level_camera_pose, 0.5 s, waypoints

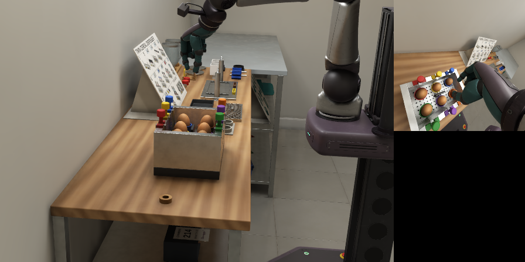R -6 300 1427, 0 100 0, -55 0 83, 16, tips 15 25 124, 15 68 126, 6 43 74, -10 40 66, -21 39 60. Base. Camera 593, 1 33 95, 100 -3 0
R499575607500600500445500583016t500500500i500500500m500500500r500500500l500500500 B500500500

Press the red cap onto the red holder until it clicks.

done
